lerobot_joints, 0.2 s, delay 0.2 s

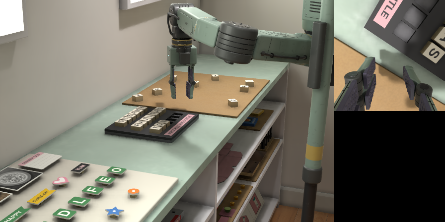R joints -101 99 82 118 78 93 3, 546 275 73, -1 0 -100, 36 93 0, 39. Torso joints 554. Base. Camera -855 1239 547, 80 -52 -30, -54 -84 0
{"j1.pos": -100.7, "j2.pos": 99.4, "j3.pos": 82.1, "j4.pos": 118.1, "j5.pos": 78.1, "j6.pos": 92.8, "j7.pos": 2.5, "grip.pos": 33, "t1.pos": 554.5, "forward.pos": 0.0, "left.pos": 0.0, "turn_left.pos": 0.0}

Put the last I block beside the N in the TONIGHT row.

{"j1.pos": -83.5, "j2.pos": 103.6, "j3.pos": 85.2, "j4.pos": 115.6, "j5.pos": 75.6, "j6.pos": 88.6, "j7.pos": -36.6, "grip.pos": 33, "t1.pos": 554.4, "forward.pos": -0.2, "left.pos": 0.1, "turn_left.pos": 0.0}
